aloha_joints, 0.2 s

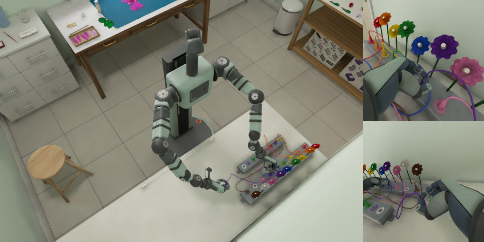R joints 96 41 37 76 -26 -14 -10, 626 -163 104, 1 86 -51, 100 -1 1, 0, tips 14 30 91, 16 44 92, 5 37 56, -8 35 50. L joints 90 10 51 63 27 42 45, 733 98 72, 73 -47 -49, -50 -86 8, 0, tips 14 -31 91, 16 -44 92, 6 -37 56, -9 -35 50. Torso joints 684. Base. Camera 848 -602 1570, -42 27 -86, 58 81 -3
[1.564, 0.169, 0.898, 1.093, 0.466, 0.737, 0.787, 0.00, 0.014, -0.031, 0.091, 0.016, -0.044, 0.092, 0.006, -0.037, 0.056, -0.009, -0.035, 0.050, 1.676, 0.724, 0.650, 1.321, -0.460, -0.253, -0.169, 0.00, 0.014, 0.030, 0.091, 0.016, 0.044, 0.092, 0.005, 0.037, 0.056, -0.008, 0.035, 0.050, 0.684, 0.000, 0.000, 0.000]

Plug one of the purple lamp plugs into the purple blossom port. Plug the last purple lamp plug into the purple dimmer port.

[1.556, 0.165, 0.895, 1.084, 0.460, 0.737, 0.786, 0.00, 0.015, -0.035, 0.089, 0.017, -0.041, 0.090, 0.006, -0.037, 0.055, -0.009, -0.035, 0.049, 1.676, 0.724, 0.650, 1.321, -0.460, -0.253, -0.169, 0.00, 0.015, 0.033, 0.089, 0.017, 0.041, 0.090, 0.005, 0.037, 0.056, -0.008, 0.035, 0.050, 0.684, 0.000, 0.000, 0.000]
